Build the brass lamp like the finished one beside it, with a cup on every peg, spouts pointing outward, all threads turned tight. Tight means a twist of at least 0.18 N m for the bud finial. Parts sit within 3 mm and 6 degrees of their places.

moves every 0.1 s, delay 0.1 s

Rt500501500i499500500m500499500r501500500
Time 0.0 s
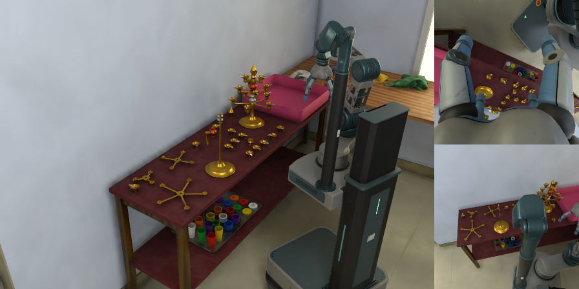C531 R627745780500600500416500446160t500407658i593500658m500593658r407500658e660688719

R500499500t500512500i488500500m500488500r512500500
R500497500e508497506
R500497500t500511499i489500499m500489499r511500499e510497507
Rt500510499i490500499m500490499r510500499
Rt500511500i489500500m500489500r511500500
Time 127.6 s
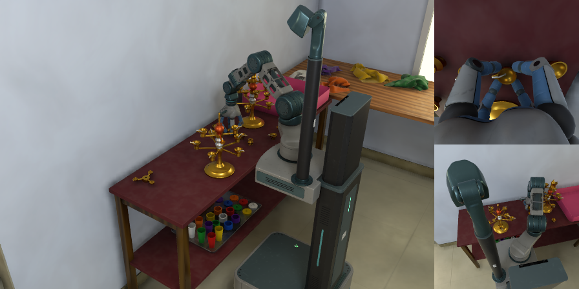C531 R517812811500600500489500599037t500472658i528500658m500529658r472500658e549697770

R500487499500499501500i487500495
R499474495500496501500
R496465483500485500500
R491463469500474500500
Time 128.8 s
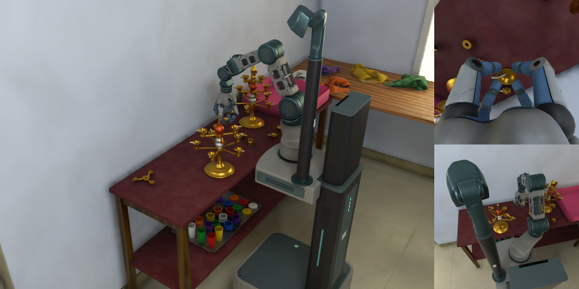C531 R509781783499600501411499546035t500473657i527500657m500528657r473500657e560676745

R490472466500460500500
R490471465500460500500
R490471463500460500500
R489472462500461500500
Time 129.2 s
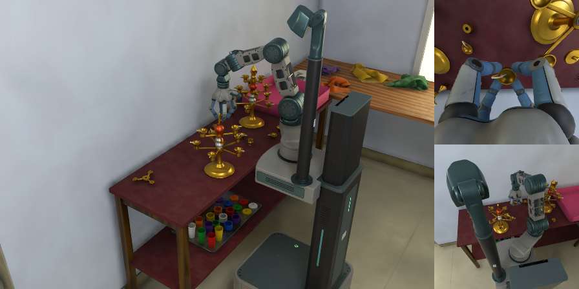C531 R505768768499600500401499487035t500473657i527500657m500528657r473500657e564672737

R489474459500462499500
R488477457500464499500
R488486458499470500500
R490494464499478500500
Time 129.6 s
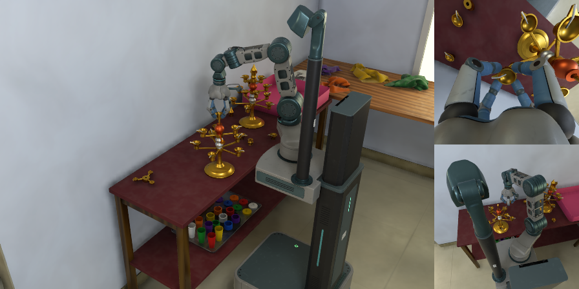C531 R500757752499600501424500435035t500473657i527500657m500528657r473500657e566669730

R494499479500488500500
R497500492500496500500
hold
hold
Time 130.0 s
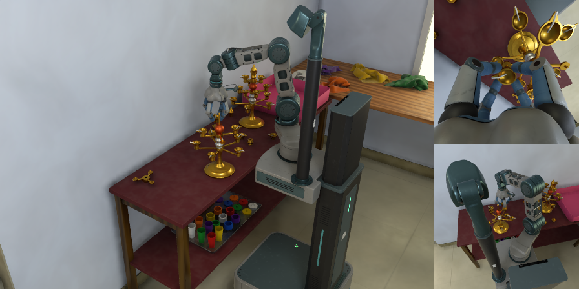C531 R496754739499600500444500417035t500473657i527500657m500528657r473500657e565669728

Rt500507497i488501495r513501494
Ri488501495r513501494
Ri488501495r513501494
Ri488501495r513501494
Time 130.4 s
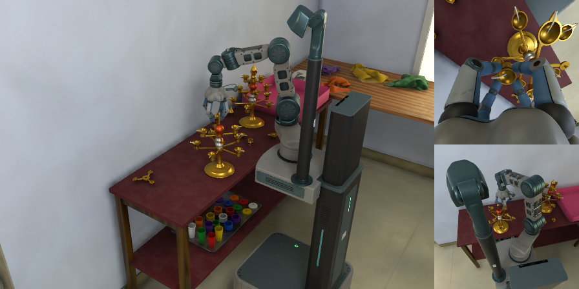C531 R496754739499600500444500417035t500473657i527500657m500528657r473500657e565669728

Ri488501495r513501494
Ri488501495r513501495
R500501500i488502495r513502495
R501506501499501499500i488502495r513502495
R501511502499502499500i488502495r513502495
R500511501i488502495r513502495
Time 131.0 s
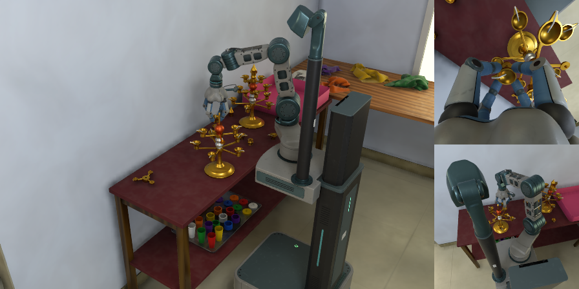C531 R497755739500600500444499417035t500473657i527500657m500528657r473500657e565669728

R500508500i488502495r513502495
R500507499i488502495r513502495
R500506499i488502495r513502495
R500504500i488502495r513502495
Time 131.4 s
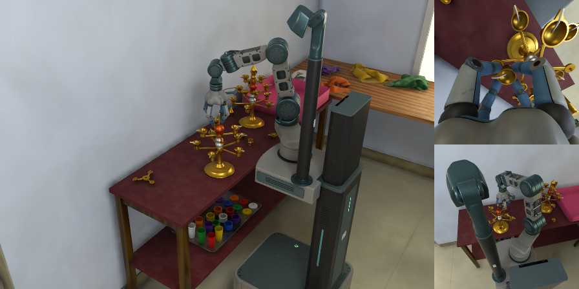C531 R497759739500600499443499418035t500473657i527500657m500528657r473500657e563670729

Ri488502495r513502495
Ri488502495r513502495
Ri488502495r513502495
Rt500505498i491501496m500490496r510501496
Rt500502500i497500499m500497499r503500499
Rt500499500i501500500m500501500r499500500
